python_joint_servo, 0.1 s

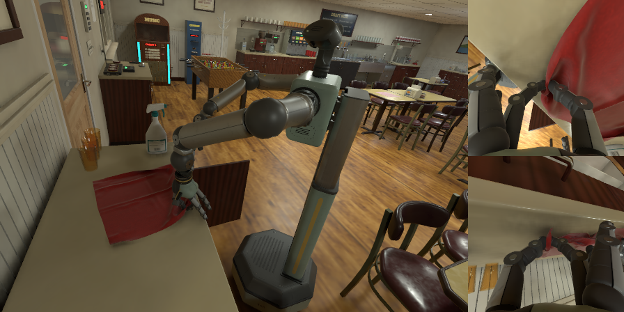R joints 90 -12 -122 62 -20 10 19, 576 287 927, 14 62 -77, -93 34 11, 0, tips 0 -5 145, 23 89 140, 0 9 147, -23 78 145. L joints -2 103 -25 107 -58 12 -64, 361 529 924, 1 -14 -99, 98 18 -1, 0, tips 0 12 146, 23 -84 143, 0 -4 148, -23 -84 142. Torso joints 792. Camera -28 1111 1562, 31 -81 -49, -90 -41 11
right.servo_j([1.568, -0.214, -2.128, 1.091, -0.357, 0.171, 0.339])
right.gripper.move(0.000)
right.move_thumb(0.000, -0.005, 0.145)
right.move_index(0.023, 0.089, 0.140)
right.move_middle(0.000, 0.009, 0.147)
right.move_ring(-0.023, 0.078, 0.145)
left.servo_j([-0.037, 1.790, -0.431, 1.862, -1.009, 0.210, -1.113])
left.gripper.move(0.000)
left.move_thumb(0.000, 0.012, 0.146)
left.move_index(0.023, -0.084, 0.143)
left.move_middle(0.000, -0.004, 0.148)
left.move_ring(-0.023, -0.084, 0.142)
torso.move(0.792)

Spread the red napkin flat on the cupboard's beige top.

right.servo_j([1.569, -0.213, -2.128, 1.092, -0.357, 0.171, 0.339])
right.move_thumb(0.000, 0.024, 0.126)
right.move_middle(0.000, -0.033, 0.116)
left.servo_j([-0.046, 1.820, -0.395, 1.892, -1.059, 0.234, -1.160])
left.move_thumb(0.000, -0.015, 0.131)
left.move_index(0.023, -0.082, 0.144)
left.move_middle(0.000, 0.035, 0.120)
left.move_ring(-0.023, -0.079, 0.144)
